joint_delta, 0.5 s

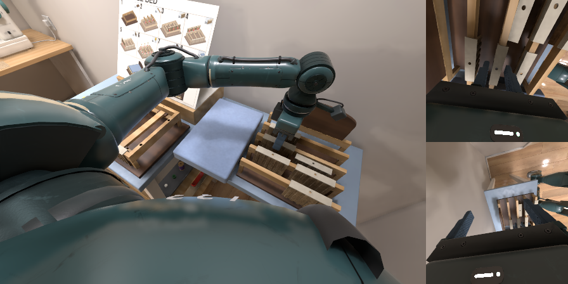R joints 134 25 -130 58 131 -97 -69, 548 -258 350, 0 0 -100, -100 0 0, 110. L joints 79 19 -80 93 79 -96 -19, 455 33 85, 0 0 -100, -100 2 0, 34. Torso joints 363. Base. Head 31 52. Camera 94 39 465, 53 32 -78, 52 -85 0

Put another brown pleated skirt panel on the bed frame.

L497501498500497503500466 B500500500
